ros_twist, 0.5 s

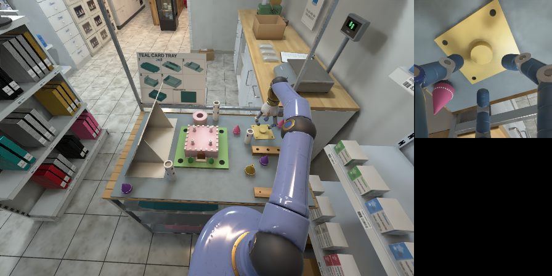R 699 -156 87, 4 -3 -100, 82 57 2, 53, tips 0 -35 146, 29 17 147, -30 17 147. Base. Camera 17 153 757, 64 2 -77, 3 -100 0

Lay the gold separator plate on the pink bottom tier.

twist: {linear: {x: 0.001, y: -0.003, z: -0.039}, angular: {x: 0.00, y: 0.00, z: 0.00}}
gripper: {position: 0.053}
thumb: {thumb_x: 0.000, thumb_y: 0.000, thumb_z: 0.000}
index: {index_x: 0.000, index_y: 0.000, index_z: 0.000}
middle: {middle_x: 0.000, middle_y: 0.000, middle_z: 0.000}
cmd_vel: {linear: {x: 0.000, y: 0.000}, angular: {z: 0.000}}
